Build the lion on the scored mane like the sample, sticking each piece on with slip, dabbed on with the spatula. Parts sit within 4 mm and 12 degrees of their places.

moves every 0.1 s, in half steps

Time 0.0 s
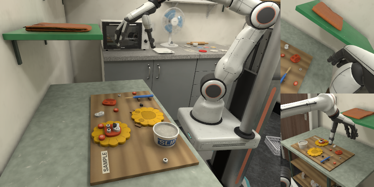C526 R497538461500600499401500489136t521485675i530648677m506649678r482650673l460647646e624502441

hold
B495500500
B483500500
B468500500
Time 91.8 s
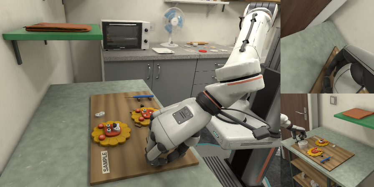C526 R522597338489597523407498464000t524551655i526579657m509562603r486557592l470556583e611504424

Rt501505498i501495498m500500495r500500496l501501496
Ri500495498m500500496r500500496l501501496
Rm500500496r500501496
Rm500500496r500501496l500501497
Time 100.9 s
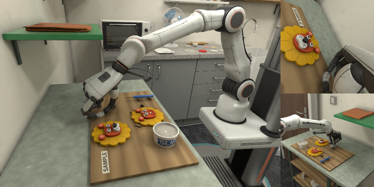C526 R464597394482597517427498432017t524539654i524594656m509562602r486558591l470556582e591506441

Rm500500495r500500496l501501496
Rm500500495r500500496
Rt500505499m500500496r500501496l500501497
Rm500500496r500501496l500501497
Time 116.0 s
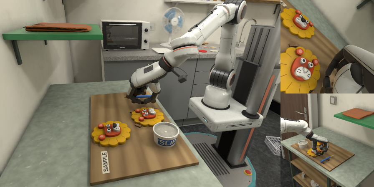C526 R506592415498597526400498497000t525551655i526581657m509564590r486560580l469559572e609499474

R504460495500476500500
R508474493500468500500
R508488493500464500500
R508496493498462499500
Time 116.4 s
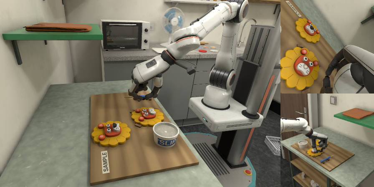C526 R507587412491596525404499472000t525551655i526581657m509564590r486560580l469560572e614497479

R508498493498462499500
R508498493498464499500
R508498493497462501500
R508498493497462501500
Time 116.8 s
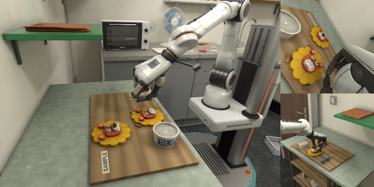C526 R508587410484596521416498446000t525551655i526581657m509564590r486560580l469560572e618497484

R507498494498464499500
R505498494498464499500
R505498494498462499500
R507498494498462499500
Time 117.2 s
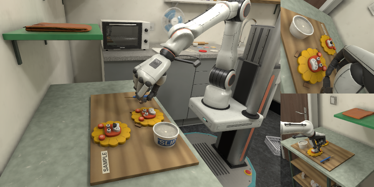C526 R509587408479596516435499424000t525551655i526581657m509564590r486560580l469560572e620497486

R505500494498464499500
R505500494499464497500
R505500494499462497500
R505498494498462499500
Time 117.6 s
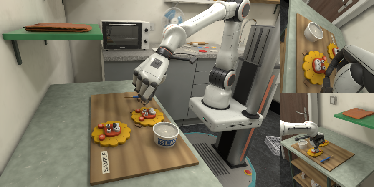C526 R510587405475596510459499409000t525551655i526581657m509564590r486560580l469560572e619497486

R506498492498464499500
R506498492499464497500
R505500494499462497500
R505500494499462497500
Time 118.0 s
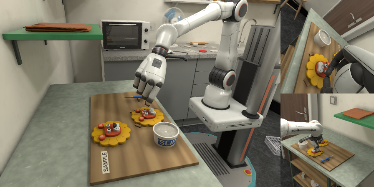C526 R511586403473596502487499401000t525551655i526581657m509564590r486560580l469560572e615497484

R505498494499462497500
R505498494499464497500
R505500494499462497500
R505500494499462497500
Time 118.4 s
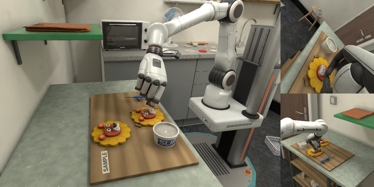C526 R512586401474596494516498401000t525551655i526581657m509564590r486560580l469560572e609498482

R505498494501464498500
R505498494501464498500
R505500494502464496500
R503500493502464496500
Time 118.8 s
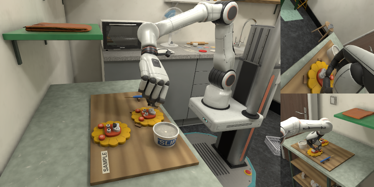C526 R513586398477596488543499410000t525551655i526581657m509564590r486560580l469560572e601500478

R503500493501462498500
R503498493501462498500
R503498493501464498500
R503498493501464498500
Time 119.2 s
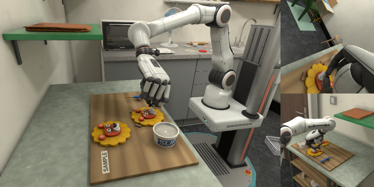C526 R514585396481596481567499426000t525551655i526581657m509564590r486560580l469560572e592504474

R503500493501466498500
R505502494501472498500t501505499i501495497m500500499r500501499
R504506495501478498500
R503506499501486498500
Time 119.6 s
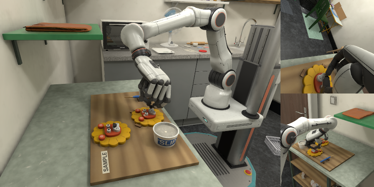C526 R514586394485596478581499441000t525551655i526580657m509564589r486561579l469560572e586507470

hold
hold
hold
hold
R499500502501496498500
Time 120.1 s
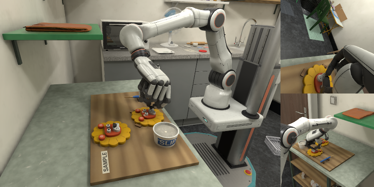C526 R514587394486597478581498442000t525551655i526580657m509564589r486561579l469560572e584508470

R499504502501492498500
R499508502
R502508501
R502504501
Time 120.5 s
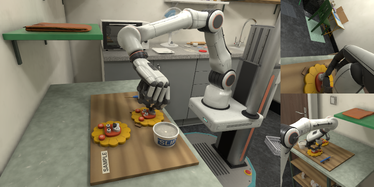C526 R514588394488597478583498444000t525551655i526580657m509564589r486561579l469560572e582509468

R503502503
R503502503
Rt500504498i500496498
Rt500501499i500499499
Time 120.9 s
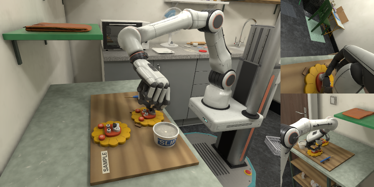C526 R514589394488597478583498444000t525551655i526580657m509564589r486561579l469560572e583509468

Rt500499500i500501500
Rt500498500
Rt500497500i500502500
Rt500497500i500503500
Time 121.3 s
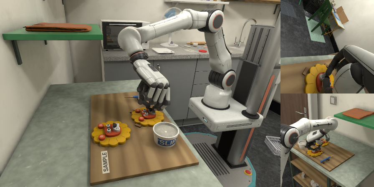C526 R514589394488597478583498444002t525549655i526582657m509564589r486561579l469560572e582509468

Rt500496500i499506500m500499504r500499502l500499502
Rm500499508r500495505l501496504
Rt500499500m500499508r500497509l500498506
Rm500500509r500499505l502497506
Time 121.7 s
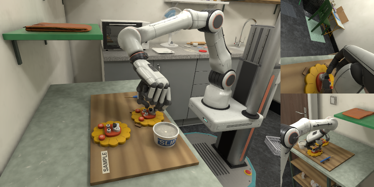C526 R514589394488597478583498444008t525545655i525587657m509563596r486557585l469556576e582509468

Rm499500508r500500504l501499508
Rm500500503r500500503
Rm500500503
Rr500500503
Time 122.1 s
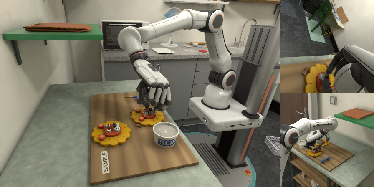C526 R514589394488597478583498444008t525546655i525588657m509562603r486557590l469555584e582509468

Rr500500503l501500501
Rm500500502r500500503
Rr500500502
hold
R502496501
hold
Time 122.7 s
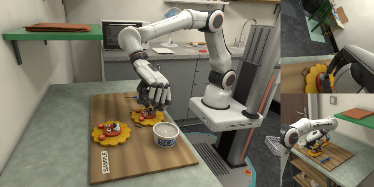C526 R514589394488597478583498444008t525546655i525588657m509562605r486557593l470555585e582509468

hold
hold
R501494503
R501486503
R502472505
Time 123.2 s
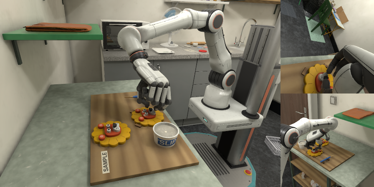C526 R514588394488597478583498444008t525546655i525588657m509562605r486557593l470555585e583509468

R506458511498504499500
R510444526500512500500
R514440541500520500500t500497500i500502500
R518446557500526500500t499492500i499508500
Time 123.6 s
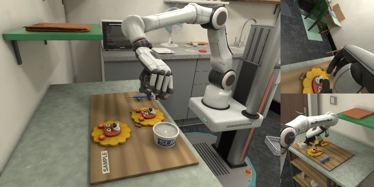C526 R516577399486597479578498437008t525545655i525588657m509562605r486557593l470555585e589505473

R520458564500530500500t498486501i498513499
R519466561500530500500t497486506i497514506
R517474554500526500500
R516480542500520500500
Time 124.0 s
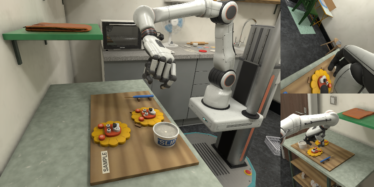C526 R519570412481597482562497422032t522530660i522604662m509562606r486557593l470555585e603499482

R510486531500514500500
R506492516503508499500
R502496505503502499500
hold
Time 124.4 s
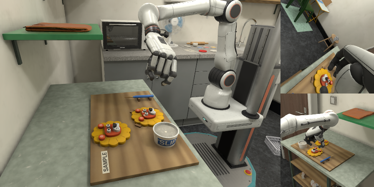C526 R521568416480597484557498418033t522529661i522605663m509562606r486557593l470555585e608498484

hold
hold
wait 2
R501500503
hold
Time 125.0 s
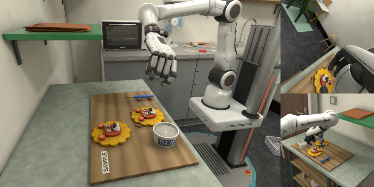C526 R521568416481597484557498418033t522529661i522605663m509562606r486557593l470555585e607498484

hold
hold
hold
hold
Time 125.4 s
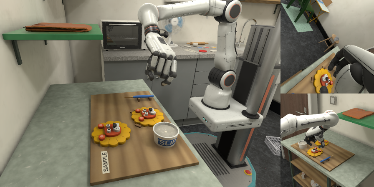C526 R521568416481597484557498418033t522529661i522605663m509562606r486557593l470555585e607498484

hold
hold
hold
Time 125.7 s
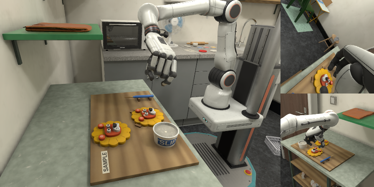C526 R521568416481597484557498418033t522529661i522605663m509562606r486557593l470555585e607498484

hold
hold
hold
hold
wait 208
done
